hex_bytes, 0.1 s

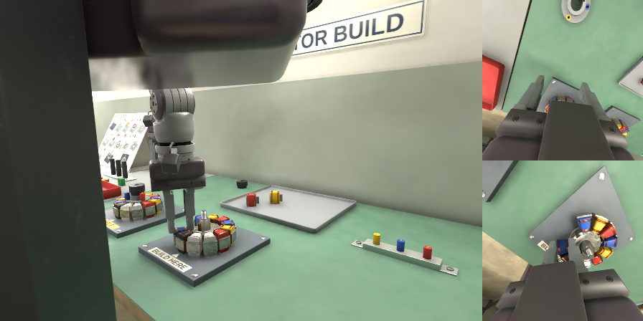R -120 206 510, 0 100 0, 95 0 31, 24. L -226 149 844, 0 100 0, 91 0 -41, 71. Base. Camera 259, 0 17 99, 100 2 0

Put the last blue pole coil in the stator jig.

8008008008008008009868008008008008008003E3800800800
